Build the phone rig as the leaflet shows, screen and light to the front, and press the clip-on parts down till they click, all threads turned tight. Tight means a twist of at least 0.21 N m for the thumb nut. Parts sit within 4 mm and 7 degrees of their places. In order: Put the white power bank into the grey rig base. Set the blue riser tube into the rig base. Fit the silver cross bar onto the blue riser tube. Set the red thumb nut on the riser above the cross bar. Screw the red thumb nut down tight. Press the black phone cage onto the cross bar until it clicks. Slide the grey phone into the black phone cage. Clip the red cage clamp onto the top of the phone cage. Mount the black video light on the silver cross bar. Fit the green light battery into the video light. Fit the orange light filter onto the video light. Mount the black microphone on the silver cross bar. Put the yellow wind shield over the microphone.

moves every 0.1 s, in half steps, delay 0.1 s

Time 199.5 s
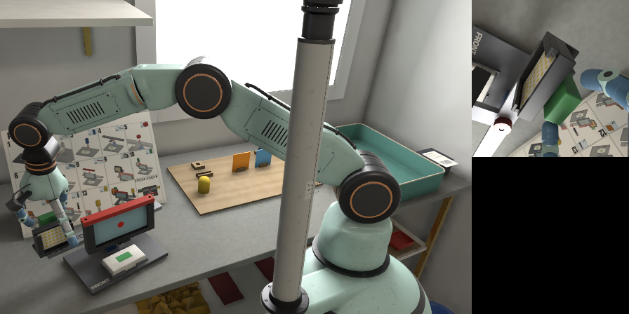C529 R403655433493599508429489569116t500381621i535520647m466519647e490564427

R500464500
R502470500t500527506
R500482500t500517501
Rt500516500
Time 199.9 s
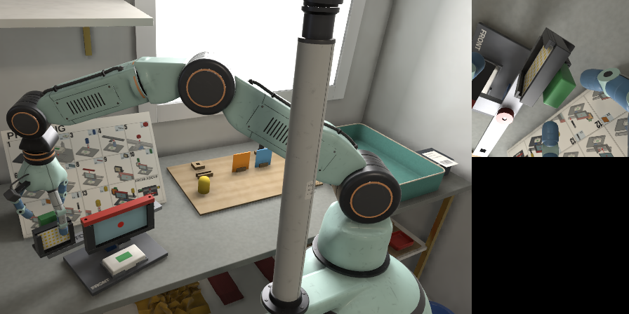C529 R403648433493599508429489569083t500432647i535520647m465520647e492561426

Rt500516500
Rt500515500
Rt500512500
Rm501500500
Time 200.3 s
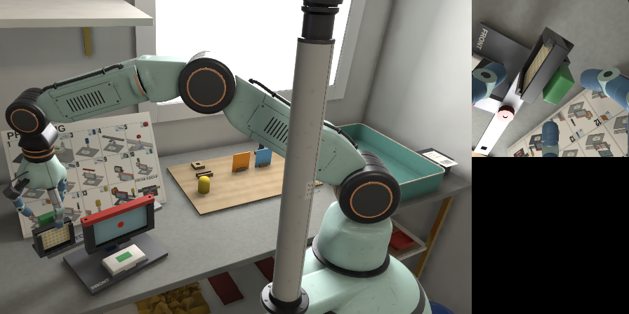C529 R403648433493599508429489569071t500449647i535520647m465520647e492561426

Rt500503499i494497498m506496498
R504494507t500508500i492496500m508495500
R517476523499500504500t500512500i489494500m511494500
R536466541498502510500t500512500i491495500m510495500
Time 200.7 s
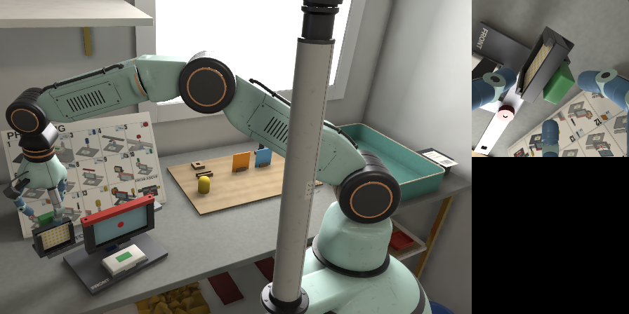C529 R403648434493599508429489569060t500457646i531518646m469518646e492560427

R555472562498504516500t500512500i490494500m511494500
R566484577500506518500t500512500i496497500m505497500
R569490582500506516500t500511500i496498500m504497500
R569492582501506515500t500505500i497498500m503498500
